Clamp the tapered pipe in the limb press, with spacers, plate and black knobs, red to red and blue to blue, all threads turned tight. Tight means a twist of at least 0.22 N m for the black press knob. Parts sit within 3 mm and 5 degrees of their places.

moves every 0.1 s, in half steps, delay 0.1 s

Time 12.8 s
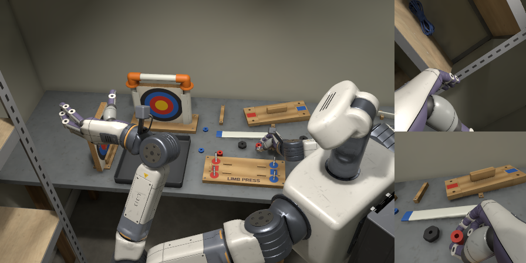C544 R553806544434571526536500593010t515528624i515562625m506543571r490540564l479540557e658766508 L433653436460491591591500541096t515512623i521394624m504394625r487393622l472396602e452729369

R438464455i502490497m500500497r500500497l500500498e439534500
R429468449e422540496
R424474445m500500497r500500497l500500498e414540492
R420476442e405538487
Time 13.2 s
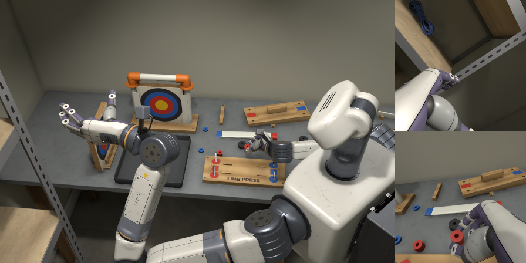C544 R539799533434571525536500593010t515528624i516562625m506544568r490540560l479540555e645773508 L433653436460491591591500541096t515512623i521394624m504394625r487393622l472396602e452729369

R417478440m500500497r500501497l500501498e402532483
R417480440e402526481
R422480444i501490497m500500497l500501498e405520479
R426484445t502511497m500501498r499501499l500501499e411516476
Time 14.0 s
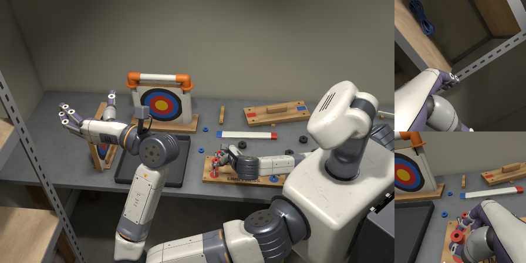C544 R508793511434571526536500593010t516528624i516562625m506545563r490542557l478541551e607782499 L433653435460491591591500541096t515512623i521394624m504394625r487393622l472396602e452729369

hold
hold
hold
R501502504
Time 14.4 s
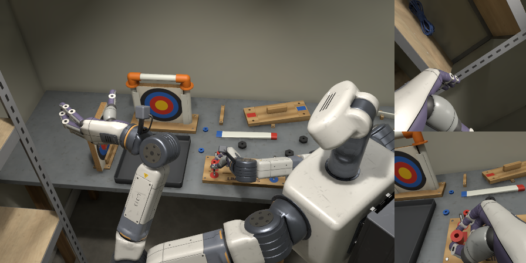C544 R507793510434571526536500593010t516528624i516562625m506545563r490542556l478542551e605783498 L433653436460491591591500541096t515512623i521394624m504394625r487393622l472396602e452729369

R499502506
R499502504
R500502502
R500506500
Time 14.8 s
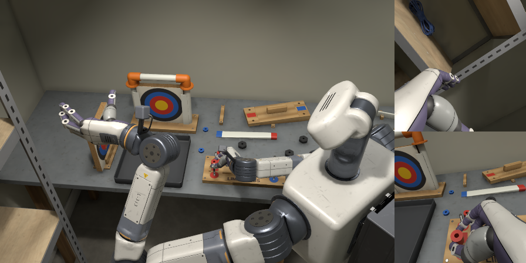C544 R507794511434571525536500593010t516528624i516562625m506545563r490542556l478542551e606783498 L433653436460491591591500541096t515512623i521394624m504394625r487393622l472396602e452729369

R500512500
R500520498
R500530500
R500538500
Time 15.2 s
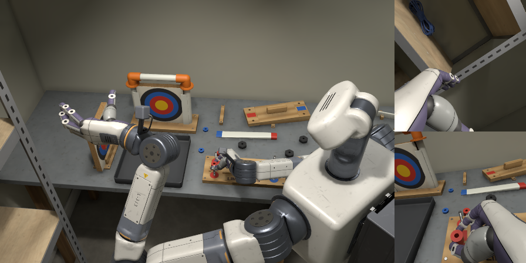C544 R507797511434571525536500593010t516528624i516562625m506545563r490542556l478542551e606783497 L433653436460491591591500541096t515512623i521394624m504394625r487393622l472396602e452729369

R500544500e511504494
R500544500e510504496
R500534500e507504495
R500522500e503504495
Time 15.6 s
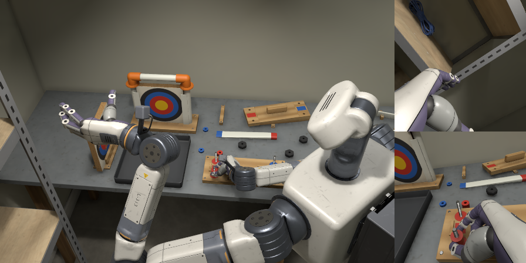C544 R507807511434571525536500593010t516528624i516562625m506545563r490542556l478542551e608785496 L433653436460491591591500541096t515512623i521394624m504394625r487393622l472396602e452729369

R500510500
R500504500
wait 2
R500500500t500505499i501495499
Rt500501500i500500501
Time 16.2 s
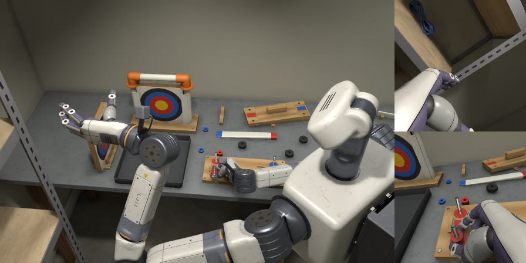C544 R507809511434571525536500593010t516528624i516562625m506545563r490542556l478542551e609785495 L433653436460491591591500541096t515512623i521394624m504394625r487393622l472396602e452729369

R500498500t500498500i500502500
R500494500t500496500i500504500
R500478500t500489500i500512499m500500502r500499502l500499501
R500456500t500489500i500513500m500499505r500497503l501497503
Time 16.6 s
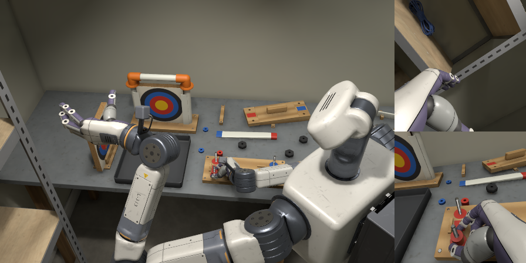C544 R507808511434571525536500593015t516525624i516565626m506545563r490542556l478542551e609785495 L433653436460491591591500541096t515512623i521394624m504394625r487393622l472396602e452729369

R500434500500498500500t499493500i499509500m500500506r500499506l501498506e489486518
R501420504500494500500m500500506r500499504l501499504e488478528
R504422522499478494500m500500506r500500503l500500502
R506440538498458490500m500499505r500500502l500500502
